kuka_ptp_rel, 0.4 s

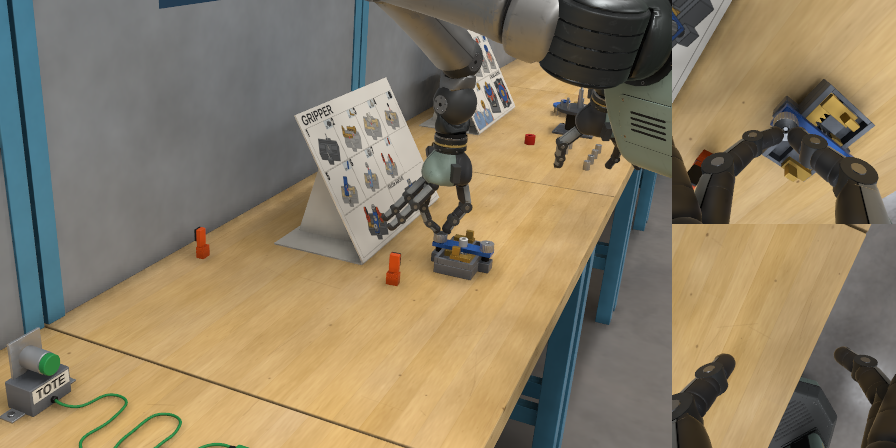R joints 108 40 -124 124 -71 -22 -73, 501 -248 145, 35 -18 -92, -44 -90 0, 89, tips 0 -54 146, 23 103 129, 0 53 147, -23 102 129. L joints 103 23 -128 108 -57 2 -117, 473 129 72, 1 2 -100, -31 -95 -2, 3, tips 0 12 145, 23 -101 130, 0 -8 146, -23 -101 130. Torso joints 831. Base. Camera -632 969 619, 81 -45 -37, -47 -88 4

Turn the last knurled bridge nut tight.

R: PTP_REL {A1 0.08, A2 0.01, A3 0.03, A4 0.10, A5 -0.08, A6 0.05, A7 0.08}
R: GRIP(89.2)
L: PTP_REL {A1 2.37, A2 -1.52, A3 -3.30, A4 0.59, A5 3.26, A6 0.95, A7 -36.31}
L: GRIP(13.4)
L: SET_middle({middle_x 0.0, middle_y -1.6, middle_z -0.1})
